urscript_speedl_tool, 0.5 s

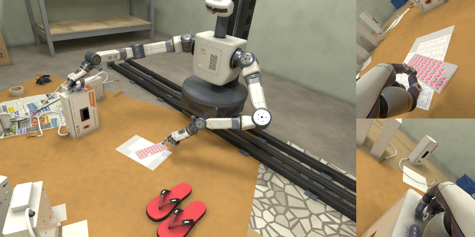R -548 669 1234, -15 97 -17, -65 -23 -72, 9, tips 17 30 105, 18 64 108, 7 43 74, -10 40 66, -21 39 60. L 38 912 1093, -20 98 -2, 97 21 14, 0, tips 33 -78 95, 29 -110 122, 5 -40 64, -10 -38 59, -22 -38 55. Base. Camera 962, 4 55 84, 100 -7 0

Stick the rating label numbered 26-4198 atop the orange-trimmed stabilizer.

speedl(in_tool([-0.015, 0.006, -0.003, 0.00, 0.00, 0.00]), a=5) # right
rq_move(227) # right
set_thumb([0.000, -0.003, 0.001]) # right
set_index([0.000, 0.000, 0.000]) # right
set_middle([0.000, 0.000, 0.000]) # right
set_ring([0.000, 0.000, 0.000]) # right
set_little([0.000, 0.000, 0.000]) # right
speedl(in_tool([0.000, 0.000, 0.000, 0.00, 0.00, 0.00]), a=5) # left
rq_move(255) # left
set_thumb([0.000, 0.000, 0.000]) # left
set_index([0.000, 0.000, 0.000]) # left
set_middle([0.000, 0.000, 0.000]) # left
set_ring([0.000, 0.000, 0.000]) # left
set_little([0.000, 0.000, 0.000]) # left
set_base([0.000, 0.000, 0.000])
